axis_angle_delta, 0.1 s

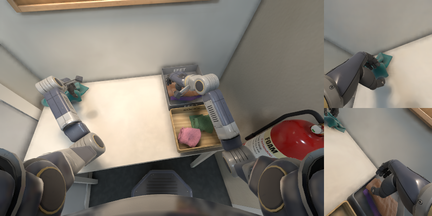R 559 -53 976, 23 16 -96, 78 56 28, 44, tips 15 17 124, 21 76 125, 4 76 125, -13 77 122, -28 79 109. L 582 504 910, 10 6 -99, -87 -49 -11, 44, tips 15 -17 124, 21 -76 126, 4 -76 125, -12 -77 121, -27 -79 109. Base. Head 0 58. Camera 103 1 1507, 53 0 -85, 0 -100 0

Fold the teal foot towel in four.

right position: -0.1 0.3 0.0; rotation: 0.05 0.55 0.84 0.4; thumb: 0.0 0.0 0.0; index: 0.0 0.0 0.0; middle: 0.0 0.0 0.0; ring: 0.0 0.0 0.0; little: 0.0 0.0 0.0
left position: 0.2 1.1 -0.3; rotation: 0.16 -0.16 0.97 0.8; gripper: 4.4; thumb: 0.0 0.1 0.0; index: 0.0 0.0 0.0; middle: 0.0 0.0 0.0; little: 0.0 0.0 0.0
base: 0.0 0.0 0.0
